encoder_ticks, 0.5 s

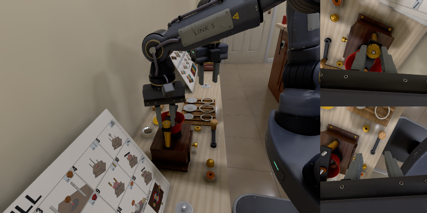R joints -41 18 -15 97 -14 75 93, 402 -92 1032, 0 0 -100, -89 -46 0, 42. L joints -49 45 -50 79 13 72 111, 516 101 974, 0 0 -100, 95 31 0, 26. Torso joints 460. Base. Camera 394 531 1285, 26 -83 -50, -96 -25 -9
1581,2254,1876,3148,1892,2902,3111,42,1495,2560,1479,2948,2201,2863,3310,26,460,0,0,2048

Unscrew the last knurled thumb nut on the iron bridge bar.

1582,2255,1876,3148,1892,2901,3110,42,1482,2573,1449,2947,2226,2868,3427,41,460,0,0,2048
